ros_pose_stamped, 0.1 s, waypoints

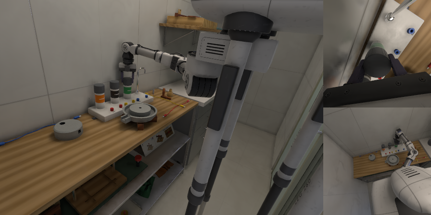R 839 -224 969, 0 0 -100, -79 -62 0, 58. Base. Camera 29 607 1325, 47 -77 -43, -82 -56 10
pose: {position: {x: 0.8391, y: -0.2236, z: 0.9687}, orientation: {x: -0.899, y: 0.437, z: -0.002, w: 0.001}}
gripper: {position: 0.0583}
base: {forward: 0.0000, left: 0.0000, turn_left: 0.000}

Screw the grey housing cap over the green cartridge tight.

pose: {position: {x: 0.8402, y: -0.2253, z: 0.9688}, orientation: {x: -0.767, y: 0.642, z: 0.002, w: 0.003}}
gripper: {position: 0.0485}
base: {forward: -0.0001, left: -0.0001, turn_left: 0.000}
